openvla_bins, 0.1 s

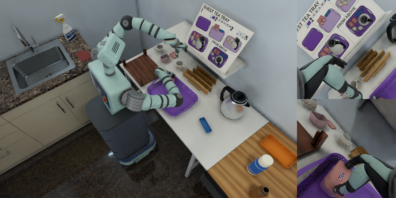R 176 -167 1615, 8 56 83, 81 -52 27, 59, tips 12 4 105, 17 75 105, 3 75 105. L 236 -324 1365, 8 56 83, -82 50 -26, 80, tips 13 7 104, 18 -86 105, 3 -85 105. Base. Camera 1318, -8 -56 -83

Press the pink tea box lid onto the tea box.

128 126 125 128 128 128 193 128 128 128 128 128 128 128 128 128 128 128 128 128 128 128 251 128 128 128 128 128 128 128 128 128 128 128 128
